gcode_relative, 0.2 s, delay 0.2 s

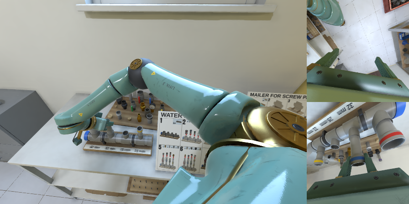R 546 -184 176, 27 -59 -76, 90 43 -1, 36. L 213 580 529, 0 0 -100, 0 100 0, 110. Base. Head -46 40. Camera 106 -61 643, 53 -55 -64, -72 -70 0

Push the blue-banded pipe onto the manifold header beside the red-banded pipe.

T1 G91 G1 X0.0 Y-0.1 Z1.4 A0.0 B0.0 C0.0 S54.1
